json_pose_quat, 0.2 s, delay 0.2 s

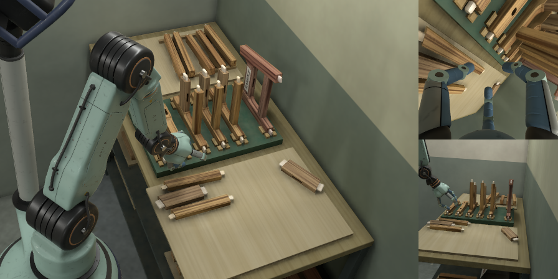R 400 250 127, 56 28 -78, 76 19 62, 58, tips 0 -37 147, 33 18 147, -32 19 147. Base. Camera -34 -730 1315, 31 62 -72, 92 -39 7
{"arm": {"position": [0.400, 0.250, 0.127], "rotation": [0.150, 0.564, 0.755, 0.298], "gripper": 0.058, "thumb": [0.000, -0.037, 0.147], "index": [0.033, 0.018, 0.147], "middle": [-0.032, 0.019, 0.147]}, "base": [0.000, 0.000, 0.000]}

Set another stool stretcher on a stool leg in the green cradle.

{"arm": {"position": [0.384, 0.185, 0.107], "rotation": [0.118, 0.307, 0.935, 0.132], "thumb": [0.000, -0.037, 0.146], "index": [0.032, 0.018, 0.147]}}
